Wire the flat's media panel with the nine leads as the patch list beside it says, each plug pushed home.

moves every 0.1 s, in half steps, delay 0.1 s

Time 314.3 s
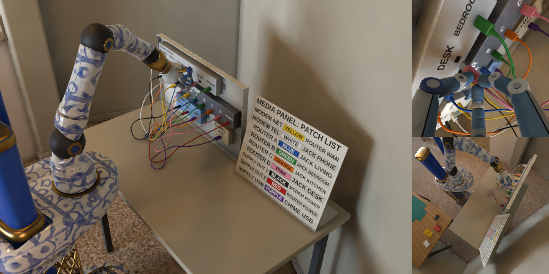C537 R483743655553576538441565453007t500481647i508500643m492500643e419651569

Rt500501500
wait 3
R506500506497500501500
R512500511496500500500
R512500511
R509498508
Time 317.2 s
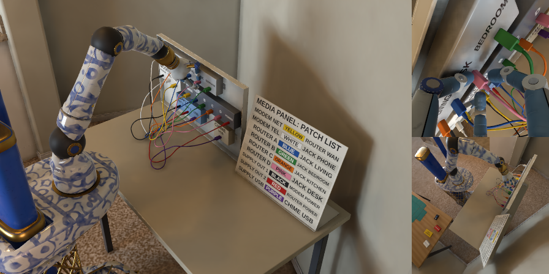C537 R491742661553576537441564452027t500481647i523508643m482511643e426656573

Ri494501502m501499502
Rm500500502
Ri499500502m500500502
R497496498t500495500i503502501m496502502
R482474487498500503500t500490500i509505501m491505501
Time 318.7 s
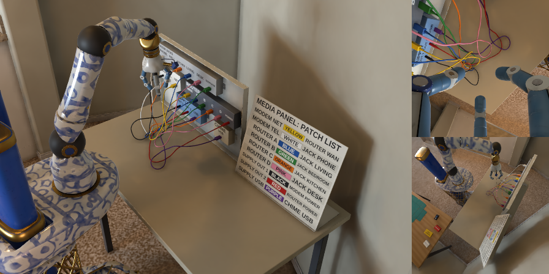C537 R454733634506600504420507440050t500467647i528516647m471516647e420649559

R491502492
R498500499
hold
hold
hold
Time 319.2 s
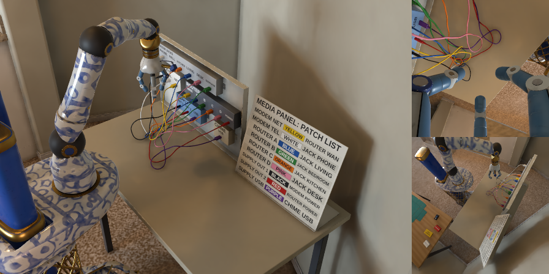C537 R452734631500600500420500440050t500467647i528516647m471516647e421649559

hold
hold
hold
hold
hold
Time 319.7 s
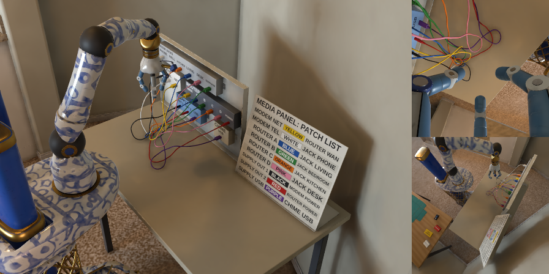C537 R452734631500600500420500440050t500467647i528516647m471516647e421649559

done
